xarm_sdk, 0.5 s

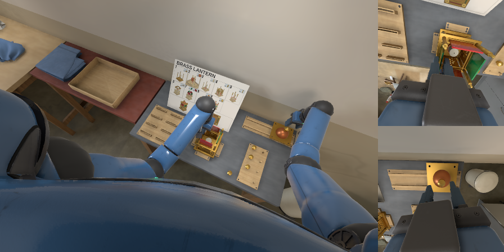R 627 -406 129, 20 0 -98, 0 -100 1, 44. L 461 48 156, 1 0 -100, -20 -98 0, 13. Base. Camera 91 16 932, 43 12 -89, 26 -97 0
right.set_servo_cartesian([627.2, -406.1, 129.2, 179.7, -11.8, 0.4])
right.set_gripper_position(396)
left.set_servo_cartesian([460.9, 47.7, 156.1, -179.9, -0.4, -11.2])
left.set_gripper_position(120)
base.move(0.0, 0.0, 0.0)

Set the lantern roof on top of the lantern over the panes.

right.set_servo_cartesian([627.4, -406.3, 129.2, 179.7, -11.8, 0.4])
left.set_servo_cartesian([459.8, 68.7, 201.0, -179.9, -0.5, -8.3])
